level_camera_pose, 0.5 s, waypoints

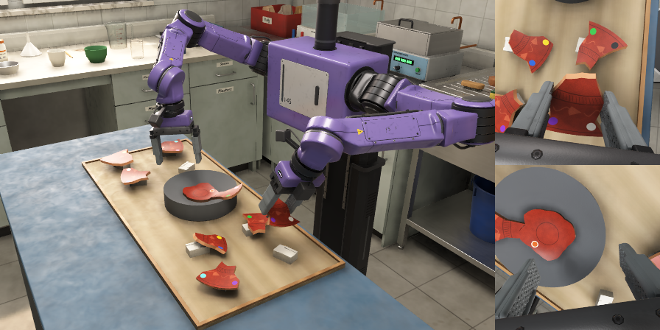R -176 545 1135, 10 99 -6, -99 10 10, 94. L 68 544 895, -38 88 28, 86 23 45, 56. Base. Camera 672, 0 44 90, 100 -1 0
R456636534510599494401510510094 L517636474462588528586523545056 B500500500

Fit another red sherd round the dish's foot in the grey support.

R425641550497600498402497482094 L507636488467591526592537487049
